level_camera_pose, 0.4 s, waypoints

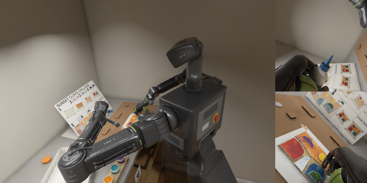R -37 745 1083, -1 100 0, -99 0 11, 14, tips 17 26 107, 18 67 107, 6 43 75, -10 41 65, -21 39 59. L -276 555 888, -43 66 62, -30 54 -79, 5, tips 15 -33 124, 21 -55 125, 4 -52 124, -12 -51 121, -27 -60 109. Base. Camera 769, -4 44 90, 100 9 0
R491686521499600500401500511014t500500500i500500500m500500500r500500500l500500500 L431639472457566562470554421005t500500500i500500500m500500500r500500500l500500500 B500500500

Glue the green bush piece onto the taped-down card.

R482667521500600500401500512042t498480514i498521516 L435640476466571562469554421000t500493498i500505499l500502500
